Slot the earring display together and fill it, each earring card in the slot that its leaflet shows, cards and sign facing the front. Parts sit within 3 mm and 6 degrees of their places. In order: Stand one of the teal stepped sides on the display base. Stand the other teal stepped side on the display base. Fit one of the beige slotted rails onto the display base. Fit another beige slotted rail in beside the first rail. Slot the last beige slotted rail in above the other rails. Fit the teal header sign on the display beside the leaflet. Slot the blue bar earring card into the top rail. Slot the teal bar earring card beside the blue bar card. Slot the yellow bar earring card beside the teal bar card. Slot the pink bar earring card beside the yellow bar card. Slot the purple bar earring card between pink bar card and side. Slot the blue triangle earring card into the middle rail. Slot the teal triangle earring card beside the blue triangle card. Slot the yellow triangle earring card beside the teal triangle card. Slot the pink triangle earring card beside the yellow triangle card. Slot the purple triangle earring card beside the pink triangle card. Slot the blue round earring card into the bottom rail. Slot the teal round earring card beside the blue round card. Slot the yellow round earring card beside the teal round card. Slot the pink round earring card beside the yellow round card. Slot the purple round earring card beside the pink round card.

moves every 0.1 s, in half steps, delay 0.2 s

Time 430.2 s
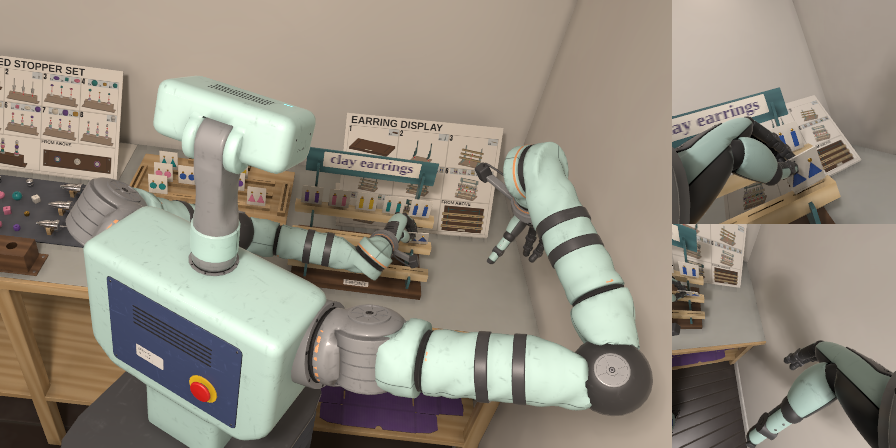C540 R593663434477596487583526550080t513490603i518589604m503590605e599640359 L572729517559567545500556417000t513466604i518456605m504456605e471708483

L499500504497500500500
L497496511484500501500
L496492518470500501500
L497490520463500503500e501480518
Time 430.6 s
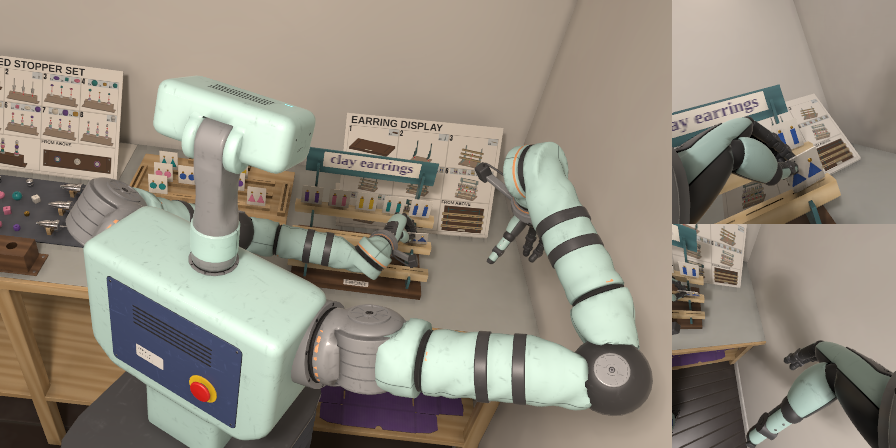C540 R593663434477596487583526550080t513490603i518589604m503590605e599640359 L572729520559571540499549413000t513466604i518456605m504456605e471708484

L497490520463500503500e503476517
L494492520465500504500
L494496520467500504500
L500496511479500510500
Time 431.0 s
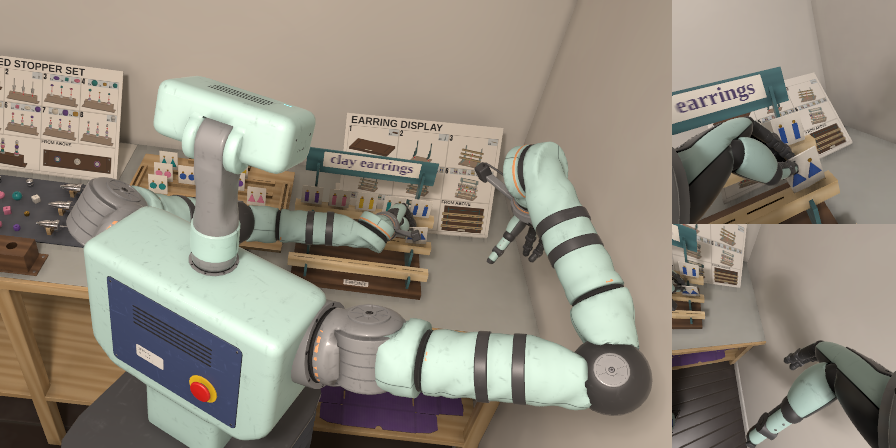C540 R593663434477596487583526550080t513490603i518589604m503590605e599640359 L572729523557579521499527404000t513466604i518456605m504456605e471704487

L506496503491498517500
L508500500496490521500
L511500497496482518500e555454470
L507502496496478510500e547456476
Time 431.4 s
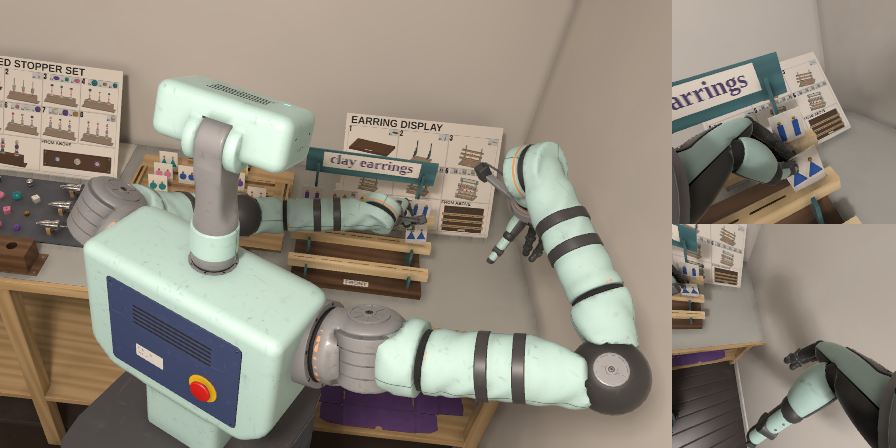C540 R593663434477596487583526550080t513490603i518589604m503590605e599640359 L573730525548587514500516401000t513466604i518456605m504456605e477698485

L500502497494480503500e533466482
L497500500497488500500
hold
hold
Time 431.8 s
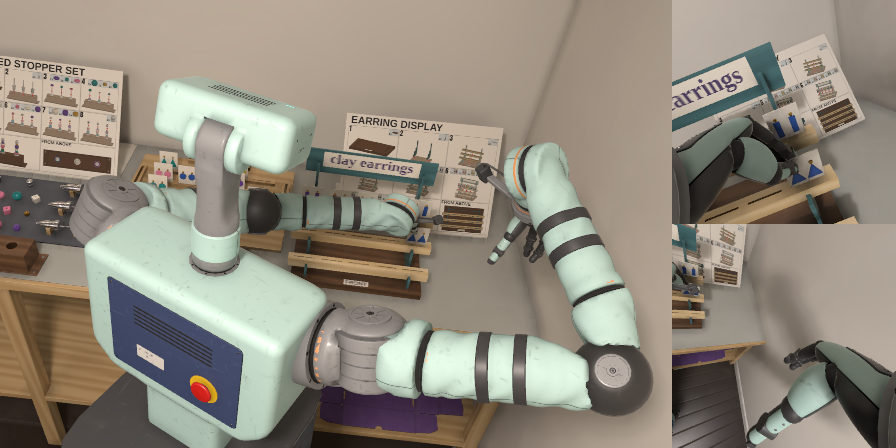C540 R593663434477596487583526550080t513490603i518589604m503590605e599640359 L574731525542589517512513402000t513466604i518456605m504455605e484691481

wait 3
Lt502492498i500503499
Lt501497499i500502499m500502499
Lt500500499i500499500m500499500
Lt500501500
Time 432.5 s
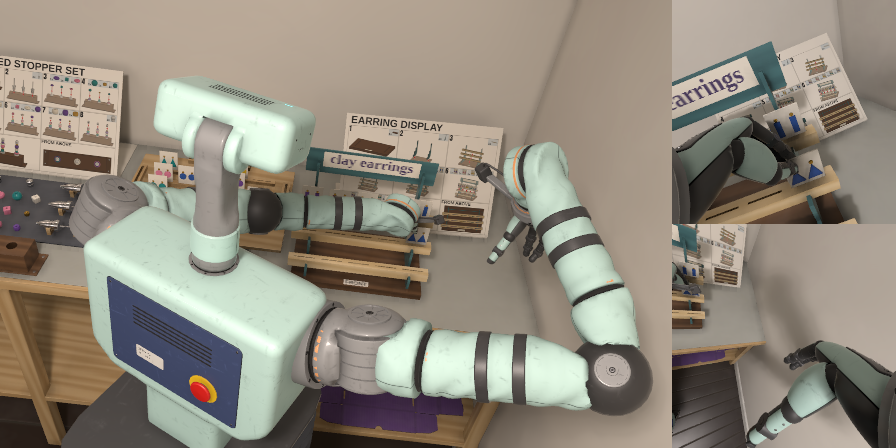C540 R593663434477596487583526550080t513490603i518589604m503590605e599640359 L574731525542589517512513402000t513467604i518455605m503454605e485691481

Lt500502500i500498500m500498500
L496496499t500502500i500498500m500498500
Lt500504500i500496500m500496500
Lt500505500i500494500m500495500
hold
Lt500503500
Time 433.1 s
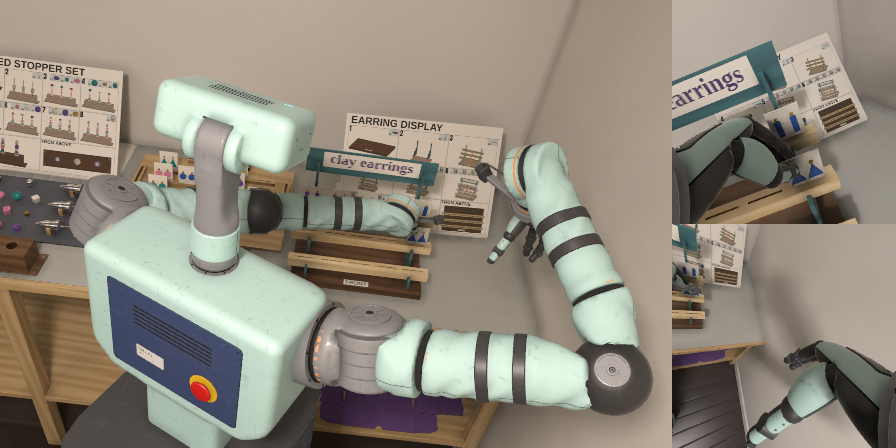C540 R593663434477596487583527550080t513490603i518589604m503590605e599640359 L574731525542589517512513402007t513471604i518451605m503450605e484691481

hold
hold
hold
L497480500497508500500e494490514
L497464497494516500500e483484531
